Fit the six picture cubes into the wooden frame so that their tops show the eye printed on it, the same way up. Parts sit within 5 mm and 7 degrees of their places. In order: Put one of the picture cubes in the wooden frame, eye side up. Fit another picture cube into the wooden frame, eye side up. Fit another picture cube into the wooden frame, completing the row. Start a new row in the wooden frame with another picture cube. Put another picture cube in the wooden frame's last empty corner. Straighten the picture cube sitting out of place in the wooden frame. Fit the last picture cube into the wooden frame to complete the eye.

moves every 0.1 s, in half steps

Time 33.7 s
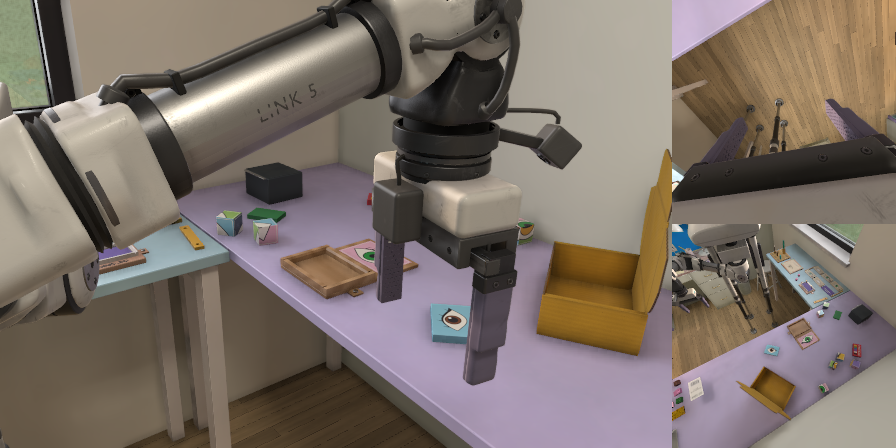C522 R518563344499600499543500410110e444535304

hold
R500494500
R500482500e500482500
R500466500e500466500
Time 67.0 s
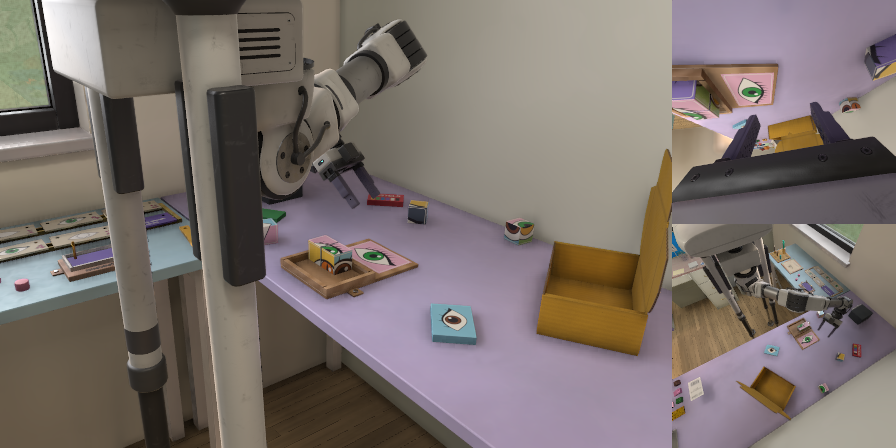C522 R522608547558571461555501583071e525526497

R587504614502456498500e481522518
R583508613502458498500e481528518
R579512607502462498500e479536520
R568516591502472500500
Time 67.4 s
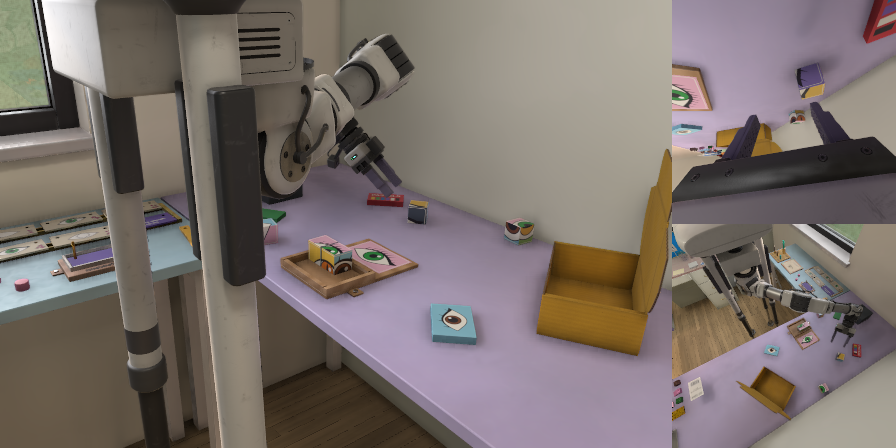C522 R539610569567571478531501595071e520532501

R554520569502482500500e485552517
R536524542e490548512
R522522520
R510514508
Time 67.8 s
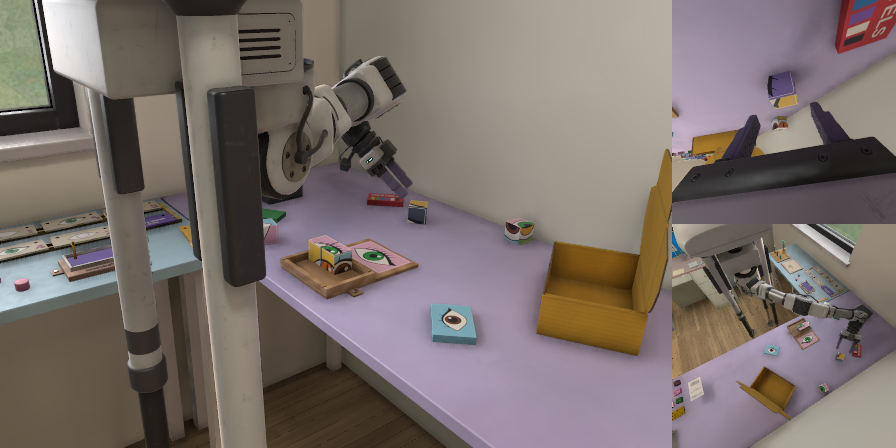C522 R546614577568571481526500596071e518541503

hold
hold
hold
hold
R506508499500498500500
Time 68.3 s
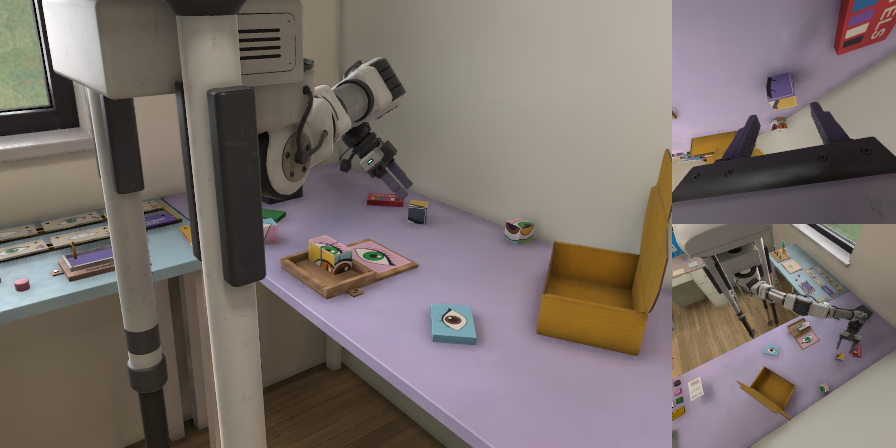C522 R546614577568571482526500597071e518542504

R512520498
R517536495
R519546494500498500500
R520546496
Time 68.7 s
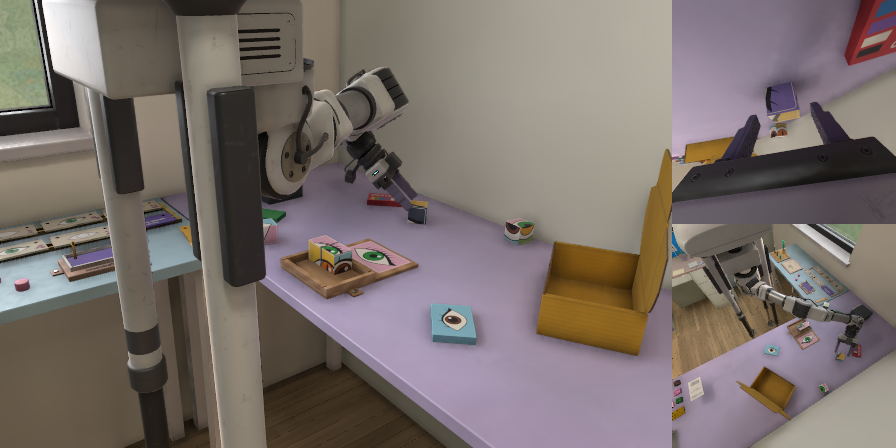C522 R549622576568571483524500597071e519546503

R516538497500498500483
R510524498e506528499
R506514499e506518497
R504508499
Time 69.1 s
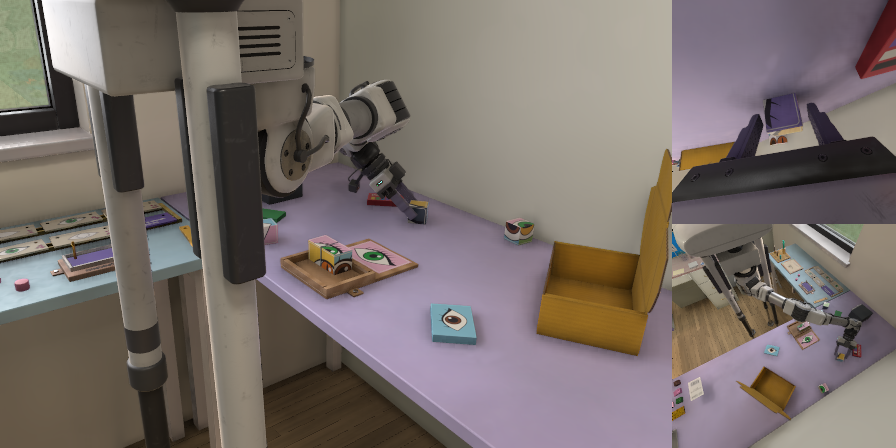C522 R551627576568571483524500597055e520551502

hold
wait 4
R500500500500500500486
hold
hold
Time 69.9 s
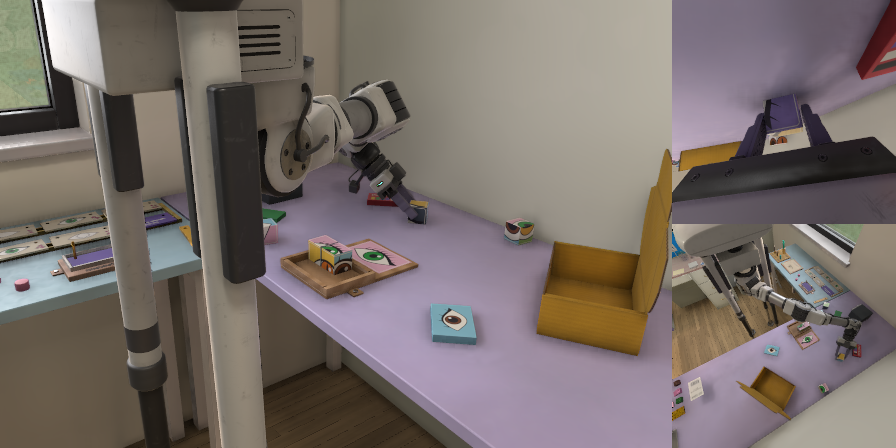C522 R551627576568571483524500597043e520551502

hold
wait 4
R498488500
R498476498500502500500
R495468497501510508500
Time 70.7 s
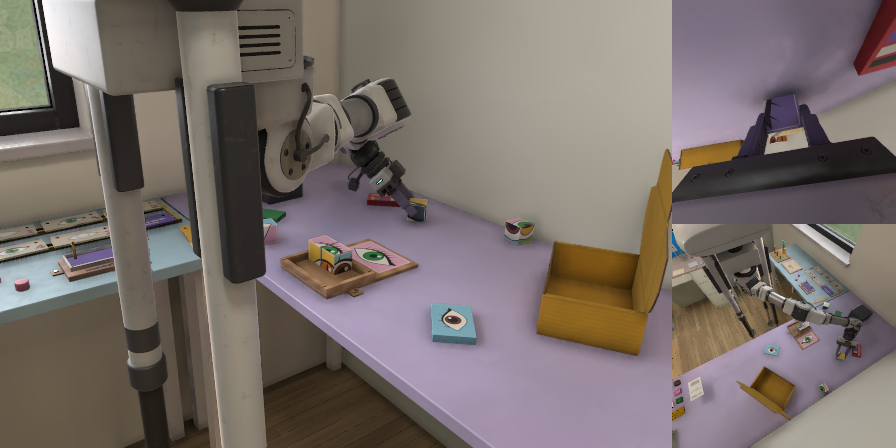C522 R551625576568571483524500597043e521549502

R492466491505518515500
R485470487509530525500
R481478483512540532500
R478486482519546537500
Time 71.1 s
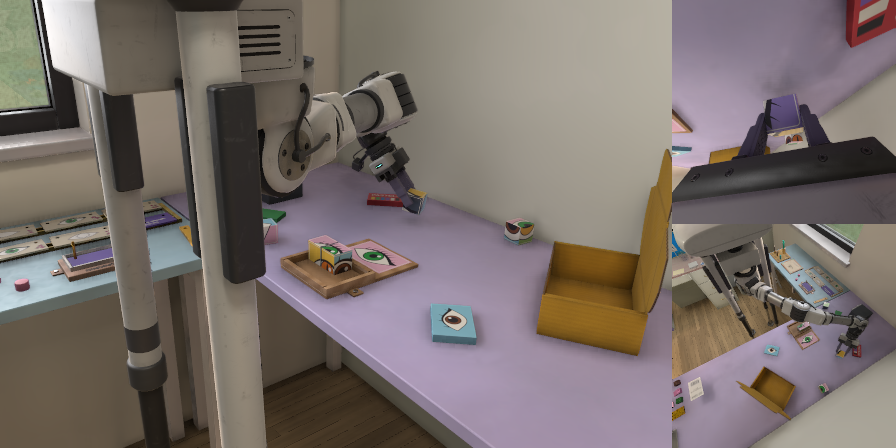C522 R548619573551582476543500590043e524547501

R476492482524550540500
R476494480530552539500
R476496480533554536500
R478498480537554532500
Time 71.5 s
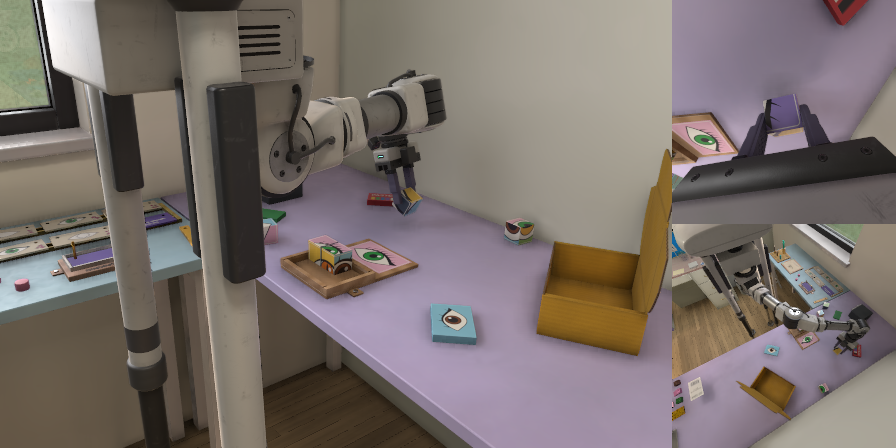C522 R543617569518597482574499568043e537546491

R478498480538554529500
R477498478542554527500
R477498478545554522500
R477500478548552515500
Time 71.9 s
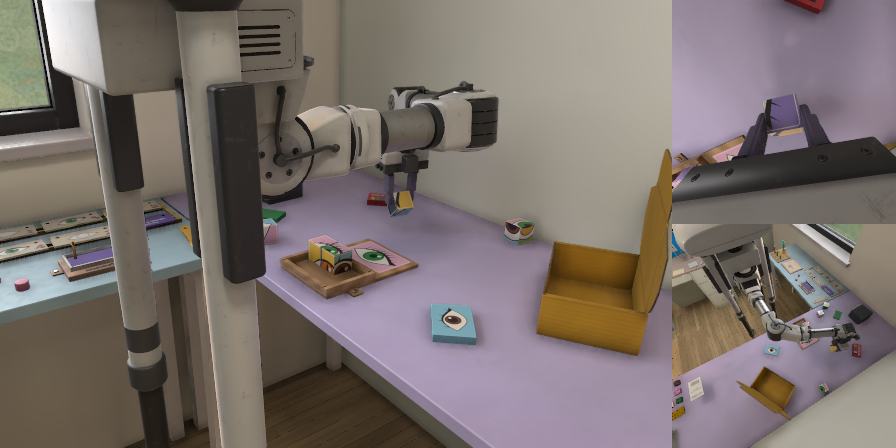C522 R538617565498600509594499534043e554549471

R475502478549552511500
R475502476548552507500
R475504476547552503500e529466429
R475506476546550497500
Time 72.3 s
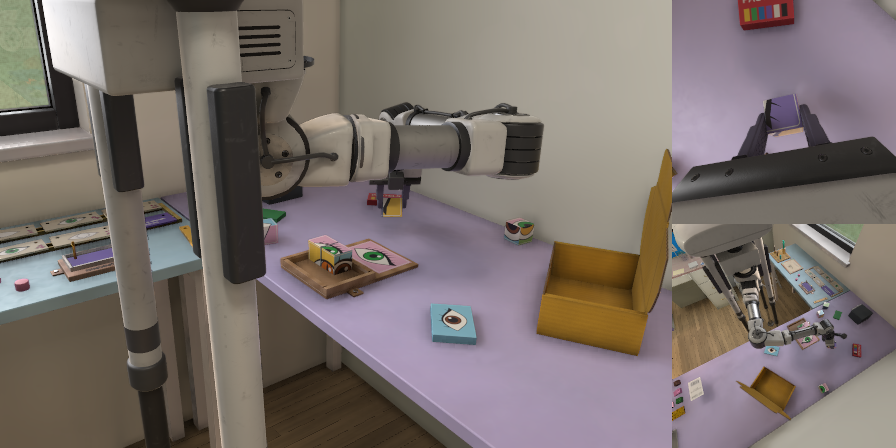C522 R533617560504590544600498495043e564550452

R475508474542548494500
R475514478538542495500
R481518483531536492500
R488524488521524494500e492558500
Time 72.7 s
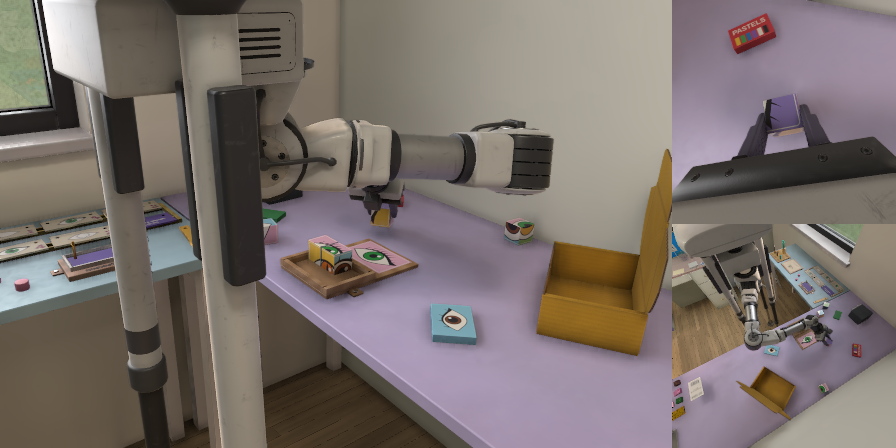C522 R528620555524574562594499465043e565559446

R491530494513514495500e493540503
R497530496506506497500
R500522498
R502512500
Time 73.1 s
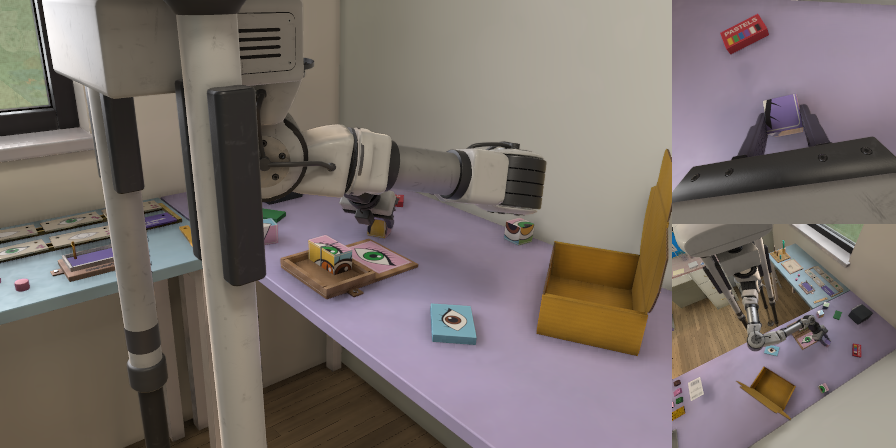C522 R527625554530570565591499459043e563565446

R500506500
hold
hold
R500502500500500500513
R498500500
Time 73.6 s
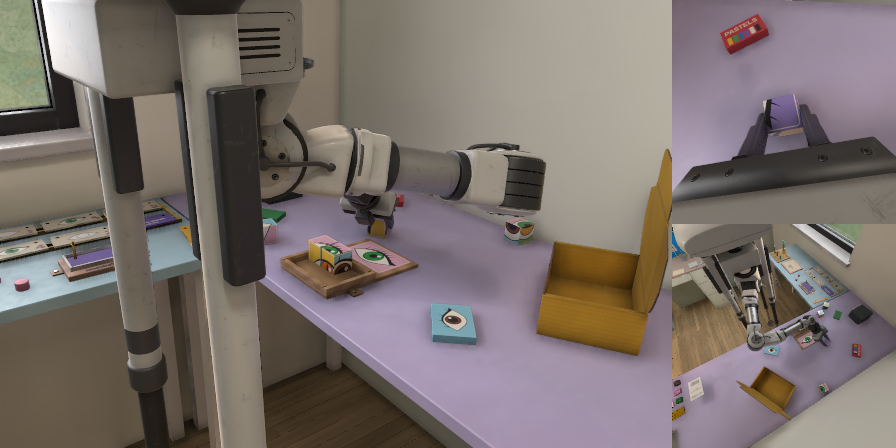C522 R527625554530570565591499459043e563565446

hold
R498496500
R500484500
R502472500500500500515
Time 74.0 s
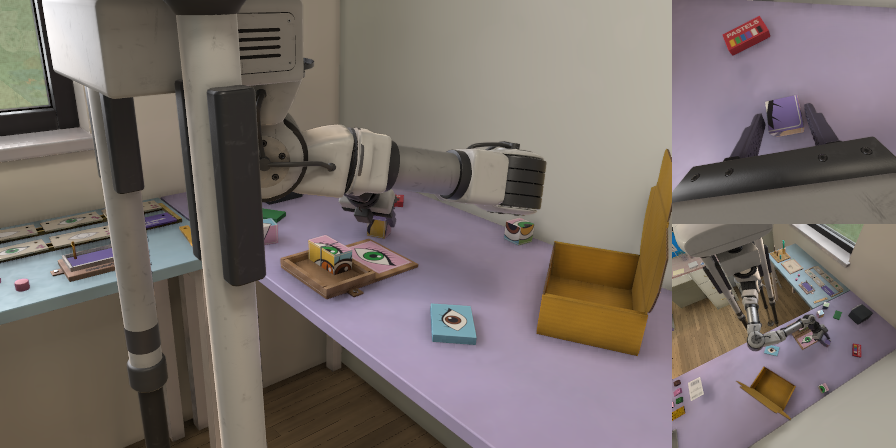C522 R527623555530570565591499459063e563565446

R502458500500498500500e507466497
R500448500500490500500
R500446500500474500500
R504450499498458500500
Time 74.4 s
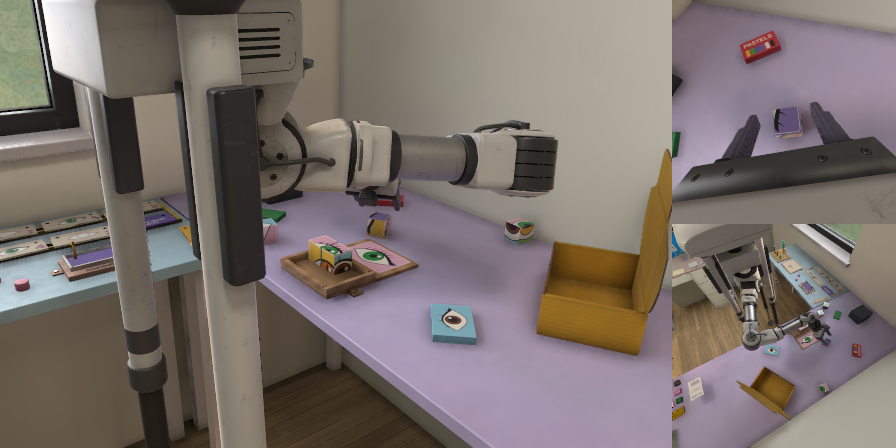C522 R527613554521570568596499471071e566557443

R507452497498442500500
R509454494498432502500e508388446
R513466493500440502500e498382466
R517476493502452500500e489396484
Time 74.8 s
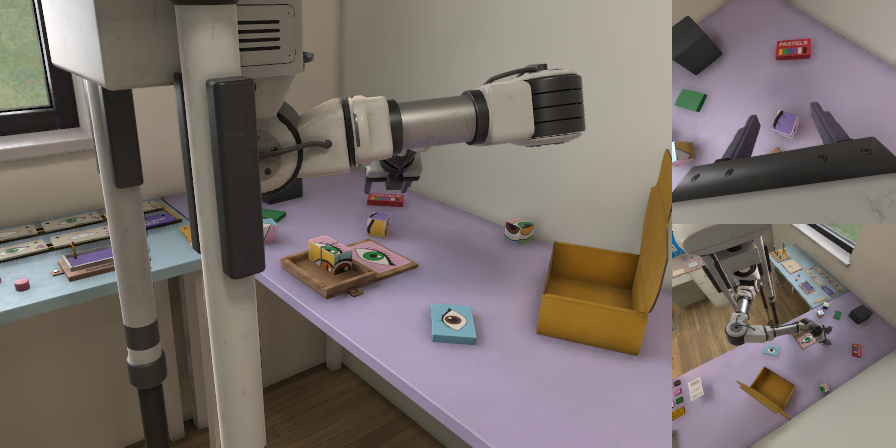C522 R529605553490571570599500514071e567536433

R519490492500460500500e488434490
R523494494500464500500e501490482
R519510494500464500500e514566475
R515518493500464500500e517612470
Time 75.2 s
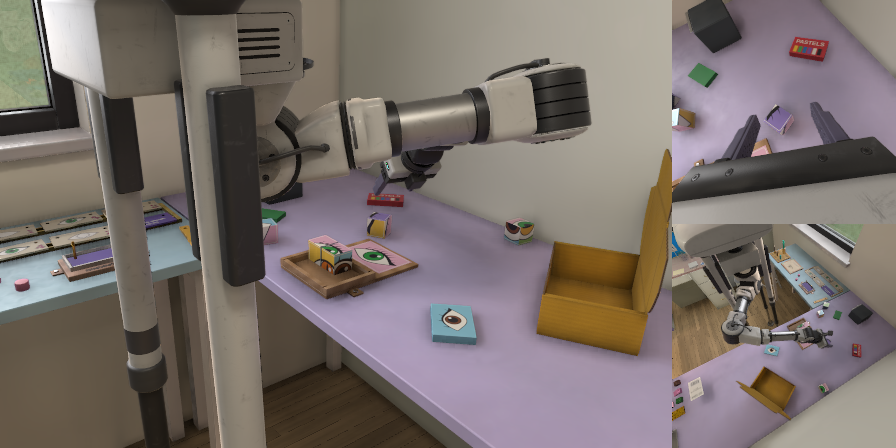C522 R533605552472571565592500539071e567534430

R515520491500460500500e509624482
R517528491498446500500e498628500
R517538491500436500500
R509544492500432500500
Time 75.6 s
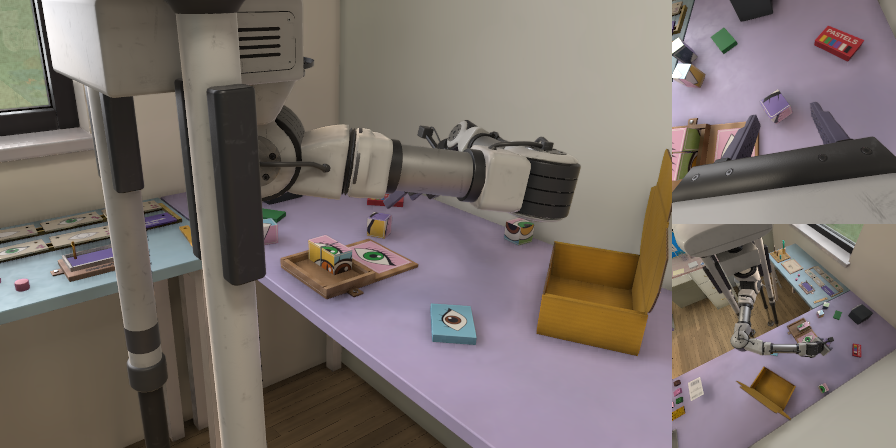C522 R537611550449570549570500572071e567560430

R501544496500436500500
R490544502500448500500
R481546508500464498500e484520556
R474548513500482498500e487514539
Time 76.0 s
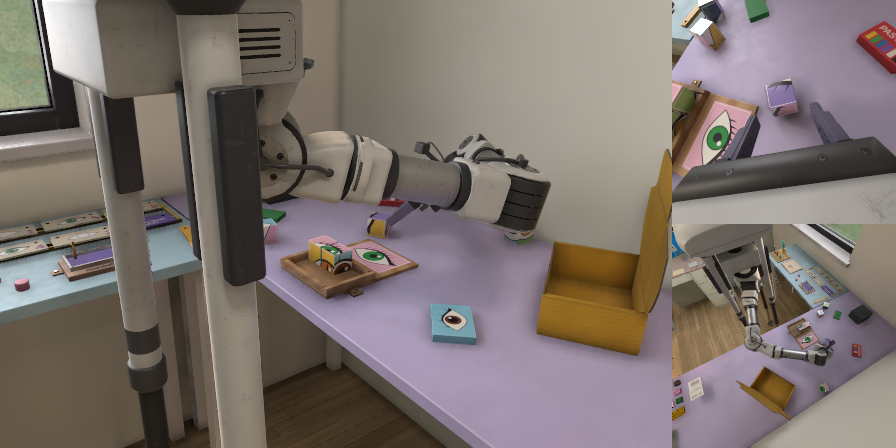C522 R534621551435570529542501591071e563569443

R468546514500494498489e488518525
R472538513e490518514
R479528508e494514509
R493514503e498504502
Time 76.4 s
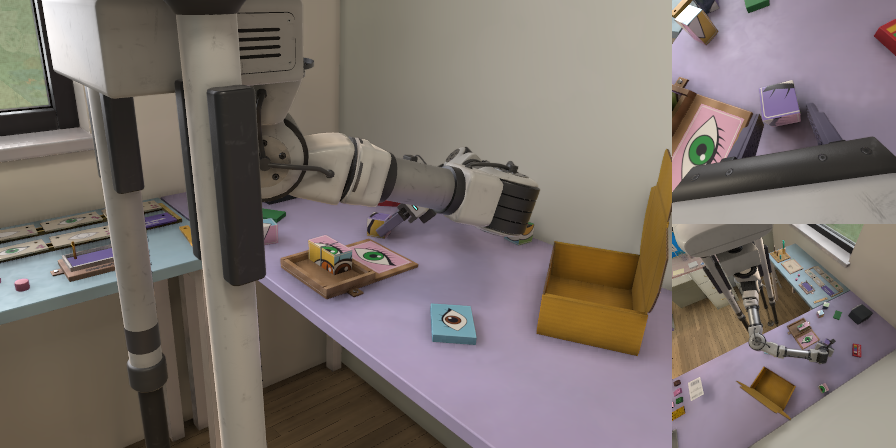C522 R529628553435571528541501591060e561572447

hold
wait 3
R500500500500500500480
hold
hold
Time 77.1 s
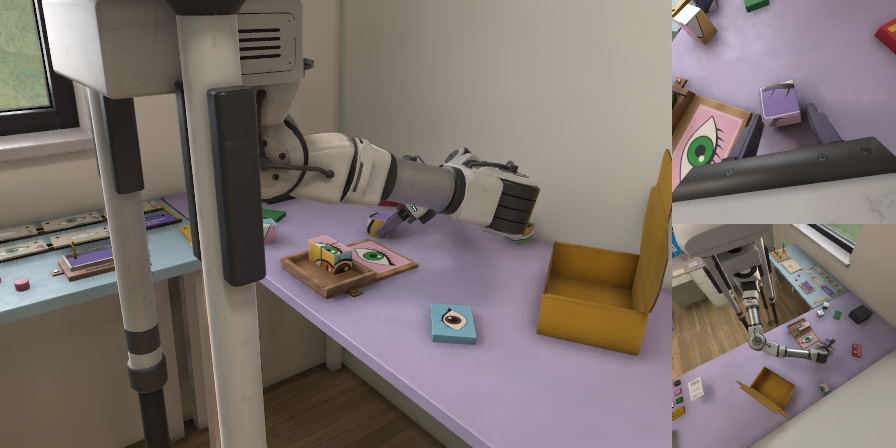C522 R529628553435571529541500591060e561572447

hold
hold
hold
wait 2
R500486500
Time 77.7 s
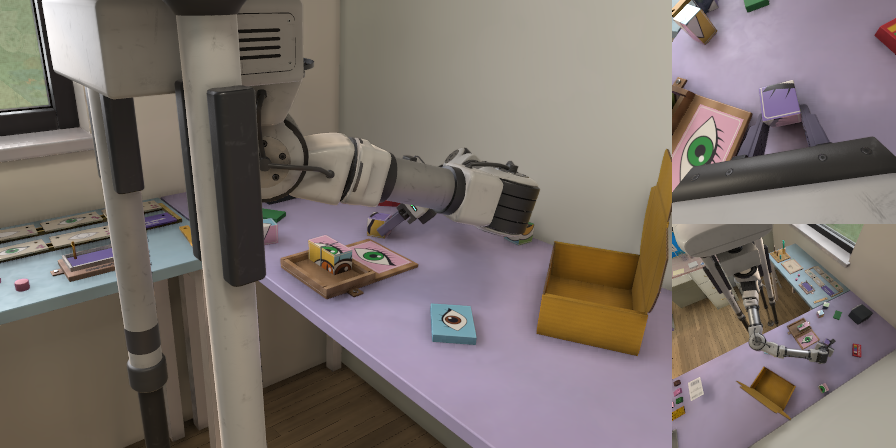C522 R529628553435571529541501591043e561572447

R499472496500500498500
R495452483497504493500
R492442467493506483500e524432465
R486442450484512468500e526396467
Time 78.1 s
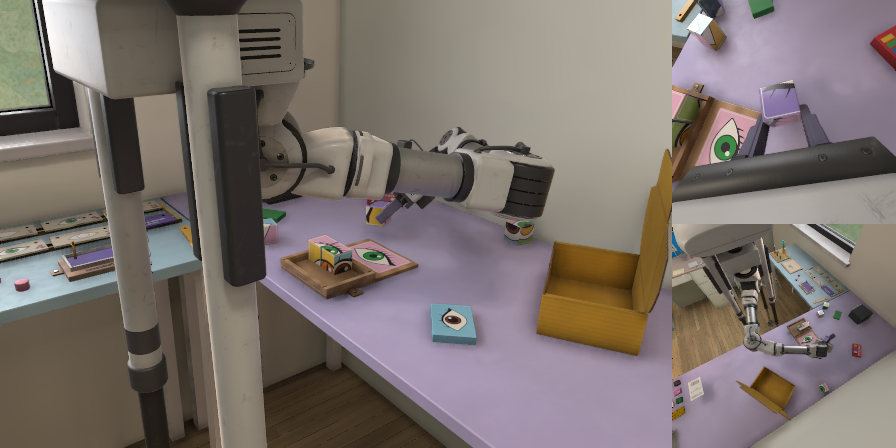C522 R528618548443577528544500590043e564565443

R482448438477516455500
R479456433472518448500
R478462429467520445500
R478468427463522446500e469356541
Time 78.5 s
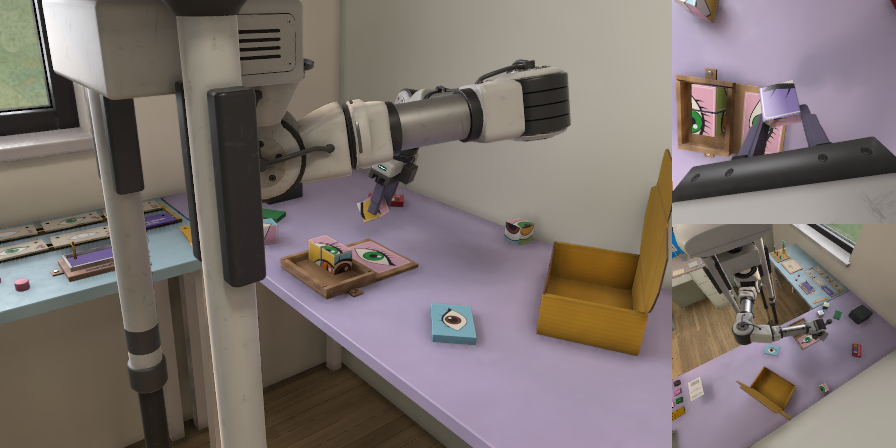C522 R524609533480597515556499583043e566536441

R476476425459522447500e460388558
R474482426458522449500e466448568
R474486426456524449500e466480578
R474490426454524452500e462492587
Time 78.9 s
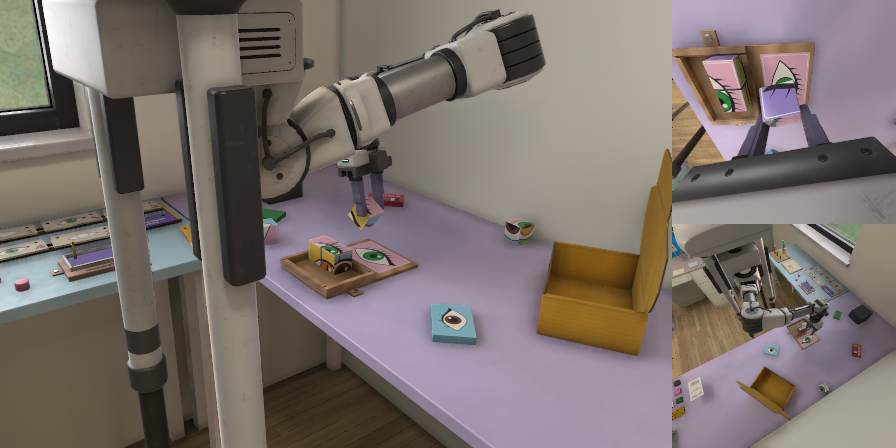C522 R519605518518597485569498572043e558520454

R472492428453522454500
R472496430453520458500
R473498432456520464500
R475504433464516472500
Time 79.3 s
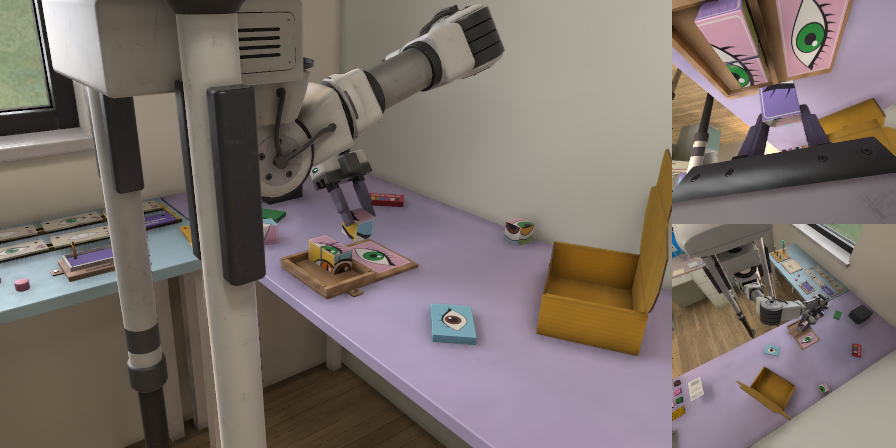C522 R514604503540579453578498562043e549519471

R478510437472512481500
R485516454484508489500e486512523
R491518475
R497512493
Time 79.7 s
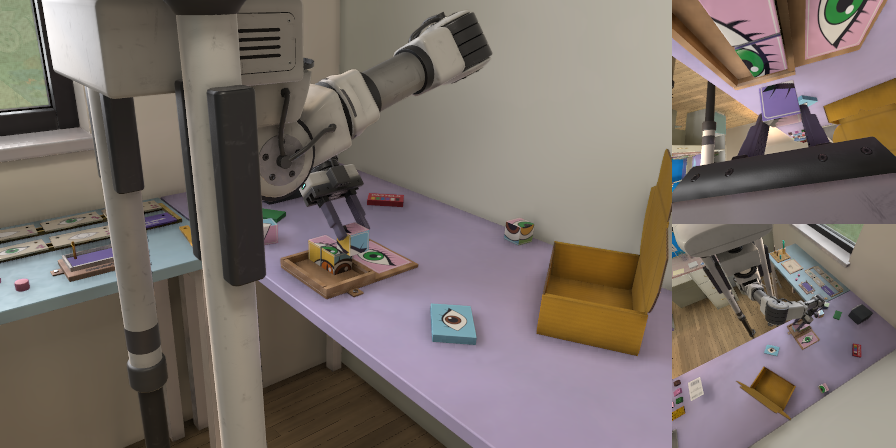C522 R511608495543571444581498559043e546522476

R500506498498500500500
hold
hold
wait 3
R496506499498500502500
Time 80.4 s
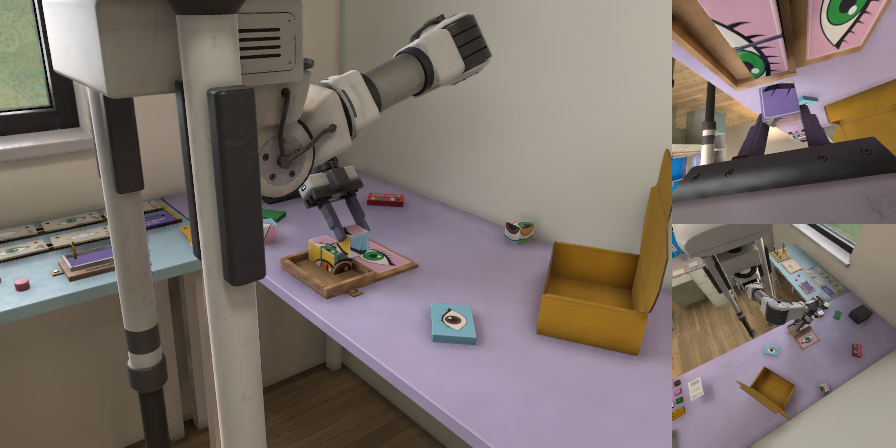C522 R511608495543571443581498559043e546522477

R493514497
R496526499498498502500
R498534500
R498540500
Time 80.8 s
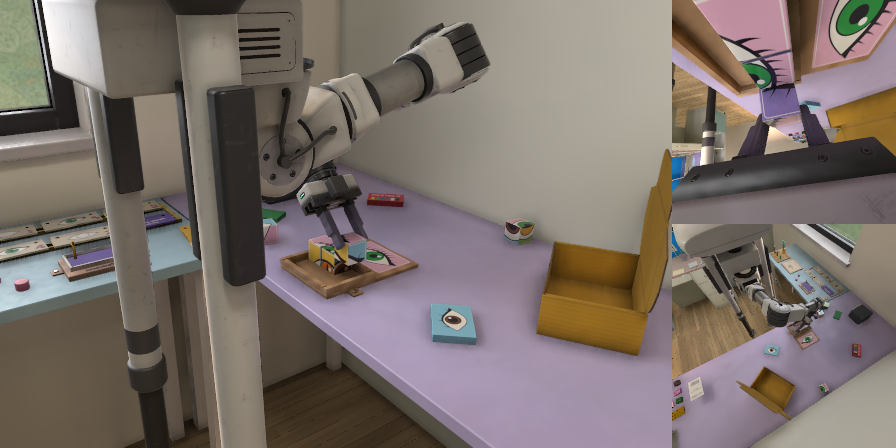C522 R510613495542571443580500559043e546526478

R498540500
R500534502
R502526502e496514509
R502518502e495506507
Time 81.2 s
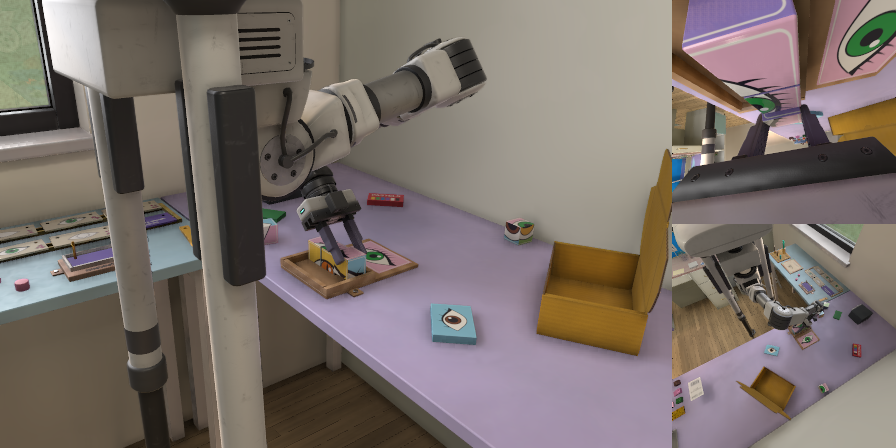C522 R510620495542570443580500559043e546531480

R500512502
R500506500
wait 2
R500500500500500500513
hold
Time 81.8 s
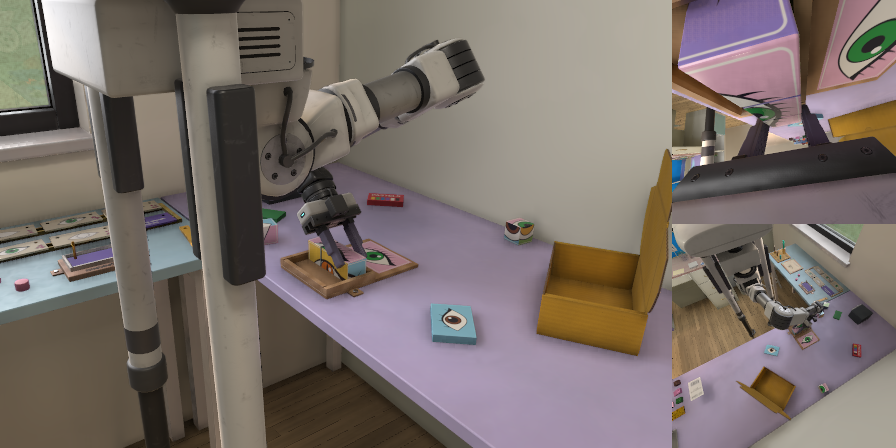C522 R510622495542570443580500560043e545532481

R498500500
R498498500
R500488500
R500476500500500500515
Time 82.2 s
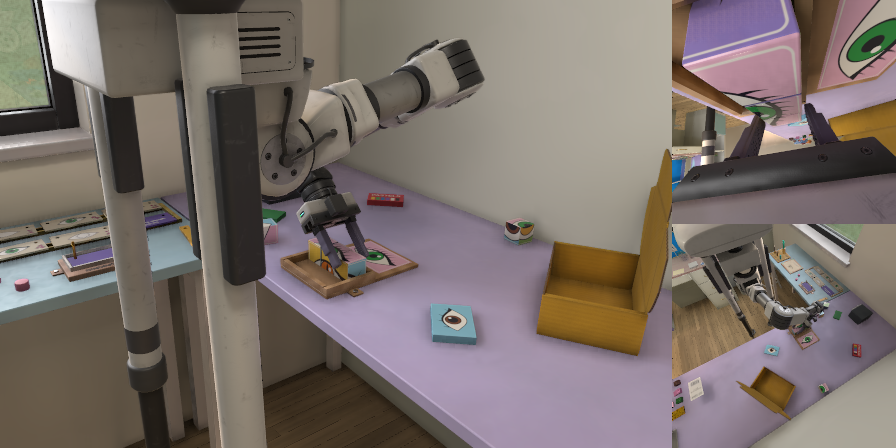C522 R510621495542570443580500559056e545531481

R495462505502502502500
R490454510505502503500
R477458521512502510500e500468488
R463470531521504516500
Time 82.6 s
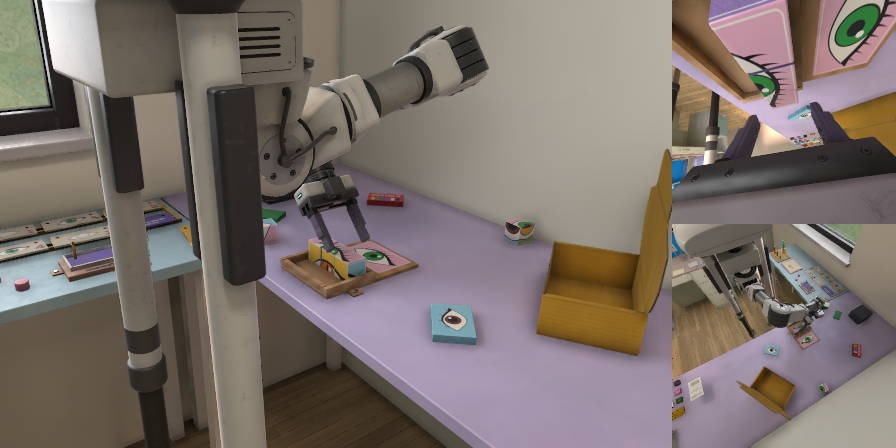C522 R508612497539574446581500559071e546526478

R455480539533506524500
R453488544544508530500
R452494546551510533500e538498444
R450496546553510535500e539504440
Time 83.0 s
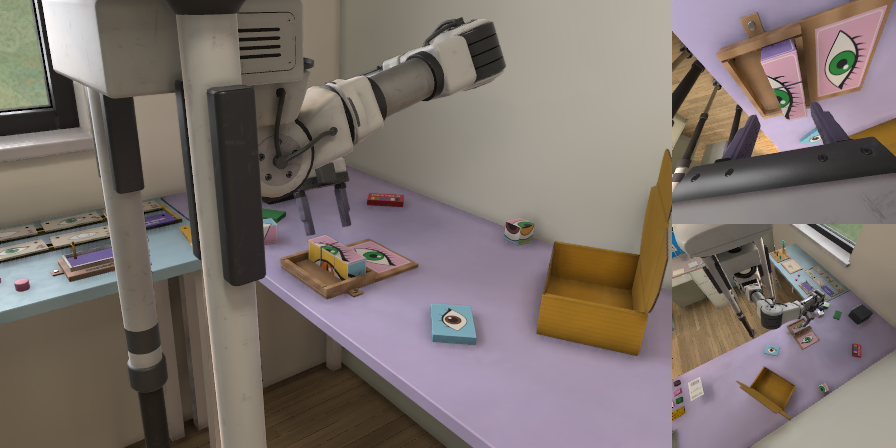C522 R498609506520593469584500554071e551524470

R450498546553510533500e538514442
R450500546555510532500e538524442
R448504547557510532500e536534444
R450504546557510532500
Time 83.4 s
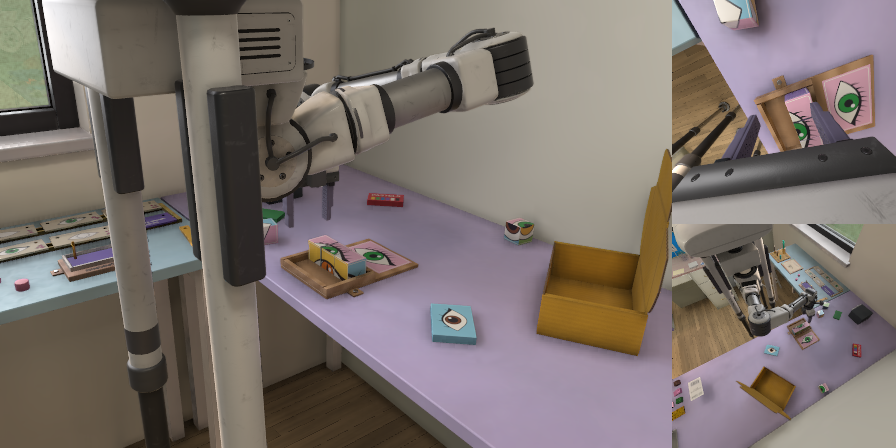C522 R487609516496600508588499548071e559528459

R449508544557508530500
R449510544556508528500
R449514542554508526500
R451516540549508523500
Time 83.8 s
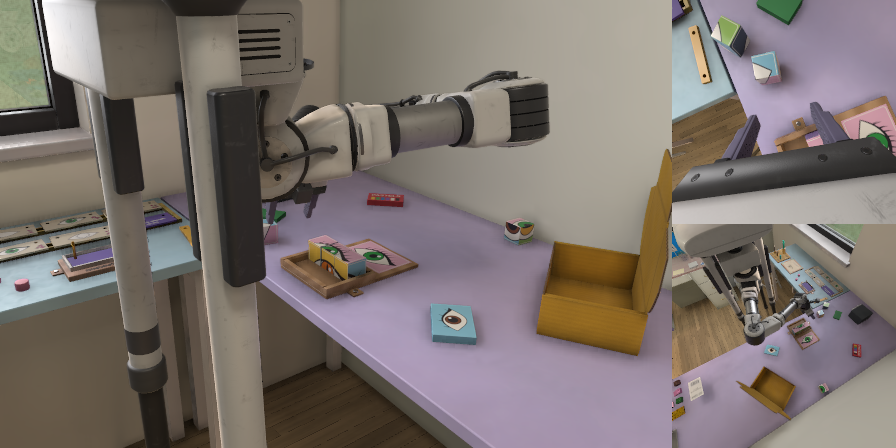C522 R476611525479586546591500542071e564544451

R452520538540506517500
R458524536529506513500
R471524530516504507500
R483520519e489530516
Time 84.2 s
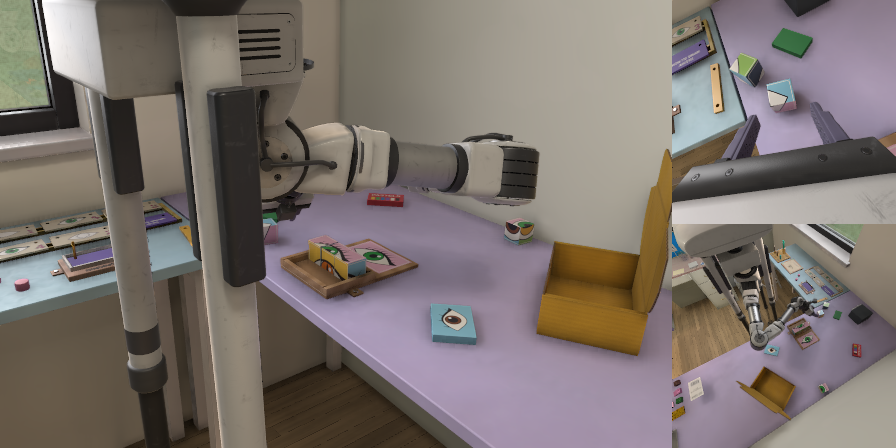C522 R468615533473571565592500538071e562564451

R491510508
R498504502
hold
hold
hold
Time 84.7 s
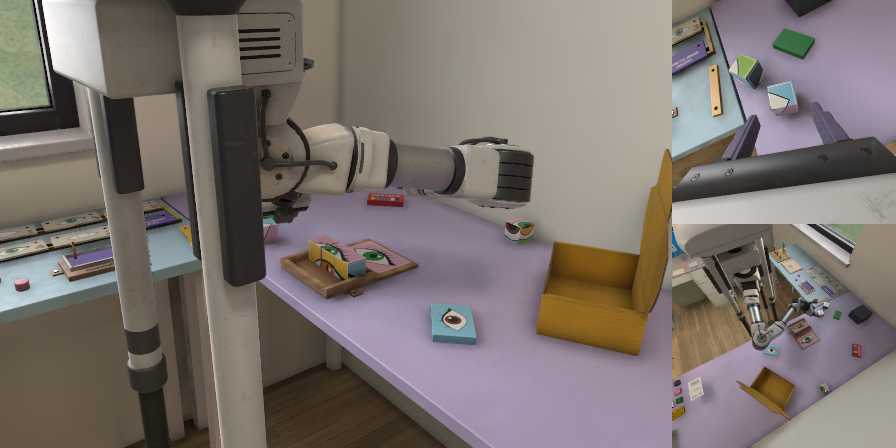C522 R467616534473571565592500538071e561565453

R497508505502498500500
R496516513
R492528522500498502500
R489536529500498502500
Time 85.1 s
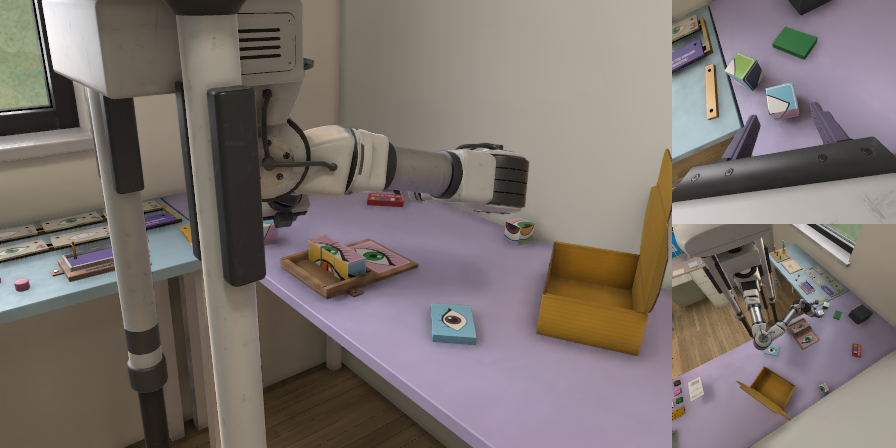C522 R466621537472571565592500539071e560567454

R489536527
R492528522500500500483
R493518516
R496512509e494502511
